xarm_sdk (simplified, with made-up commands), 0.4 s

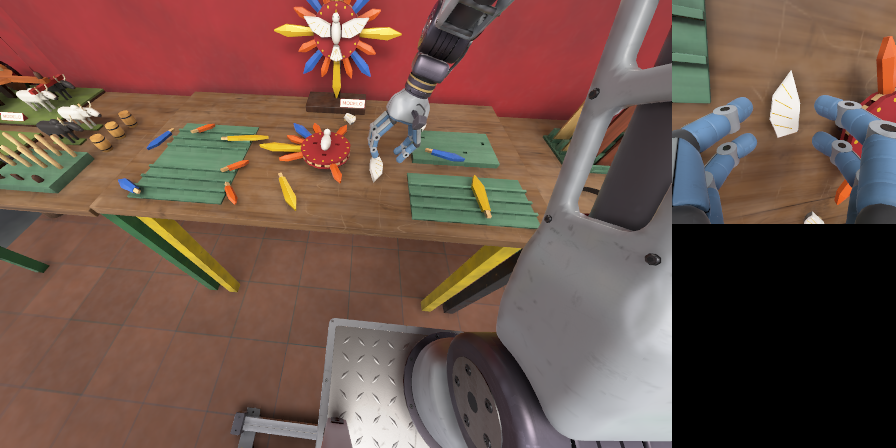R 812 111 917, -10 25 -96, -14 96 26, 52, tips 18 -34 147, 18 34 147, -18 34 147, -18 -34 146. Base. Camera 306 197 1299, 56 6 -83, 10 -100 0
arm.set_servo_cartesian([812.2, 111.1, 917.3, 165.1, -3.3, -170.9])
arm.set_gripper_position(353)
arm.move_thumb(18.4, -34.1, 146.7)
arm.move_index(18.4, 34.2, 146.6)
arm.move_middle(-18.4, 34.2, 146.6)
arm.move_ring(-18.4, -34.5, 146.4)
base.move(0.0, 0.0, 0.0)

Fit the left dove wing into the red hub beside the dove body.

arm.set_servo_cartesian([812.0, 125.4, 867.4, 161.9, -0.5, -176.3])
arm.set_gripper_position(315)
arm.move_thumb(18.4, -32.3, 146.2)
arm.move_index(18.4, 32.7, 146.1)
arm.move_middle(-18.4, 32.7, 146.1)
arm.move_ring(-18.4, -31.9, 146.0)
base.move(0.0, 0.2, 0.0)
